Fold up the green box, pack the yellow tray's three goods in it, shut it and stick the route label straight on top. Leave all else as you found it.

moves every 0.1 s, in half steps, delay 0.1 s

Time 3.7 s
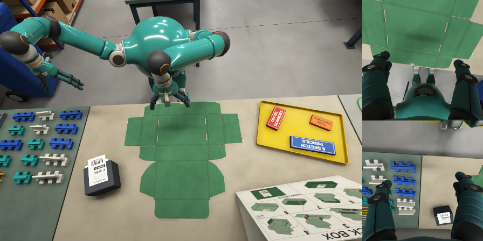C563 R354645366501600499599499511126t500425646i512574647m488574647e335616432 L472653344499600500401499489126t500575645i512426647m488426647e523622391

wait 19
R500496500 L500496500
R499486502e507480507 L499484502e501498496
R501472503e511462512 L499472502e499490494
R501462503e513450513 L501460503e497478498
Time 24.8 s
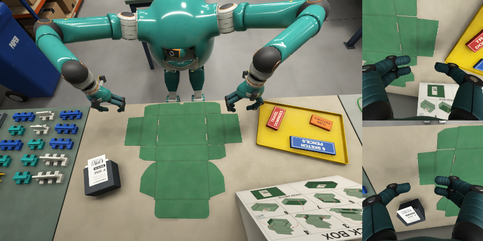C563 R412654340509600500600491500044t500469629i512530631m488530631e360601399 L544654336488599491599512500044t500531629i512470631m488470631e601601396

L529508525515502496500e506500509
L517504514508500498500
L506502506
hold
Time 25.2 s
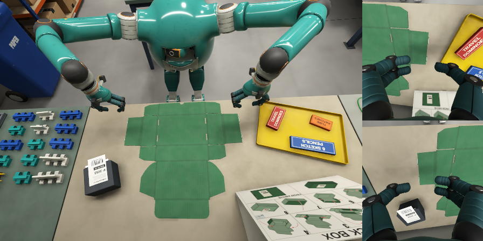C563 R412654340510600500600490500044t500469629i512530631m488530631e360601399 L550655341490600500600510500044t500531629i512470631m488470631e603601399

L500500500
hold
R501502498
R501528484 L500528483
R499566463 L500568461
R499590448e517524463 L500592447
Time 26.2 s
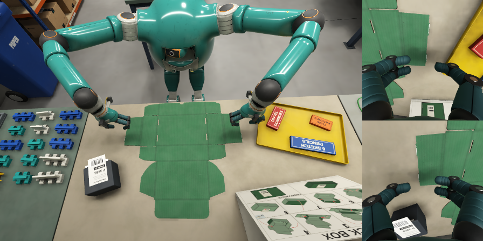C563 R412676328509600500600491500044t500469629i512530631m488530631e365608389 L550677328490600500600510500044t500531629i512470631m488470631e598608389

R501526484 L501528484
hold
hold
hold
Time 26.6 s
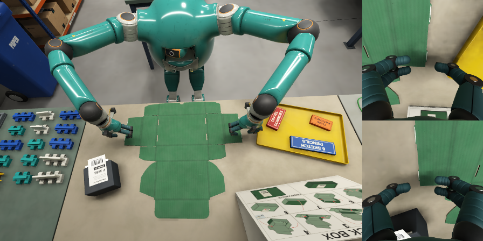C563 R412685323509600500600491500044t500469629i512530631m488530631e367612385 L550686324490600500600510500044t500531629i512470631m488470631e596612385

hold
R503518502 L496516499
R508534503 L493532500
R509544504 L490544500
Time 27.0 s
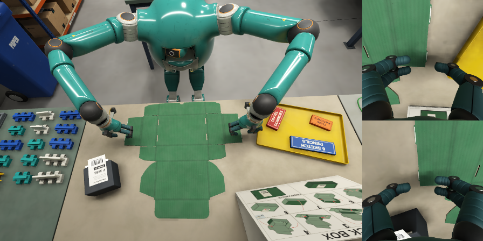C563 R412686323509600500600491500044t500469629i512530631m488530631e367612385 L549687324490600500600510500044t500531629i512470631m488470631e596612385

R509540501 L491540499
R503526502 L494526501
R502508501
L500500500
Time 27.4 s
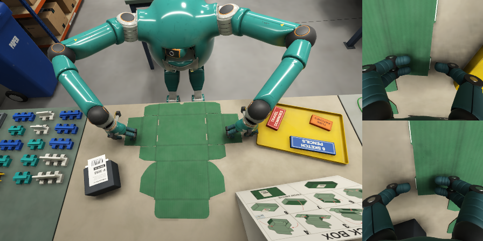C563 R414694323509600500600491500044t500469629i512530631m488530631e368616383 L548695324490600500600510500044t500531629i512470631m488470631e595616383

hold
R500502500
R500504500 L500504500
R500508500 L500508500
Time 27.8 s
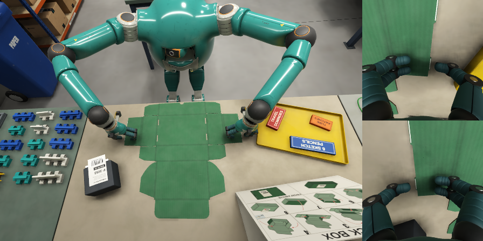C563 R414694324509600500600491500044t500469629i512530631m488530631e368616383 L548695324490600500600510500044t500531629i512470631m488470631e595616383

R500510500 L500510500
R500512500 L500512500
R500496500 L500500500
L500498500
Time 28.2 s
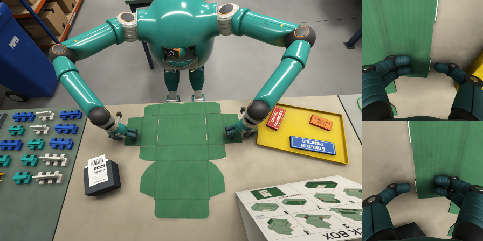C563 R414696324509600500600491500044t500469629i512530631m488530631e368617383 L548696324491600500600509500043t500531628i512470630m488470631e594616382

Lt500501502
Lt500500501
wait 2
R501502498
R501506498
R500508500
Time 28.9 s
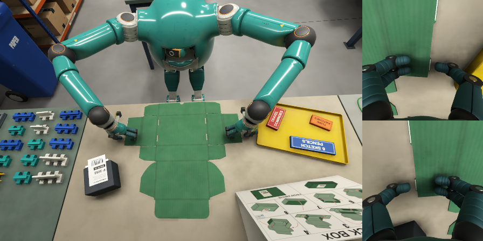C563 R414695324509600500600491500044t500469629i512530631m488530631e368617383 L548696324491600500600509500043t500531629i512470631m488470631e595616382

R499508502
R500508500
R500500500 L500500500t500501501
hold
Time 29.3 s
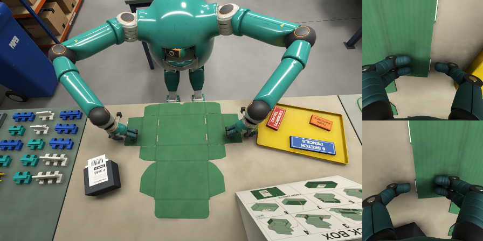C563 R414697324509600500600491500043t500469629i512530631m488530631e368617383 L548696324491600500600509500043t500531630i512470631m488470631e595616382

Rt500500501
Lt500501500
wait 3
R503504499 L498502499
hold
R508504498 L493502500
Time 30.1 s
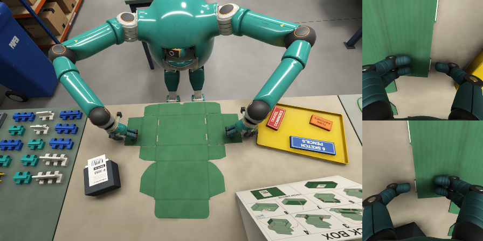C563 R414696324509600500600491500044t500469629i512530631m488530631e368617383 L548696324491600500600509500044t500532630i512470631m488470631e595616382

R513504499 L486502500
R516504501 L483502500t500499500
R516504501 L484502499
R517504500 L484502499
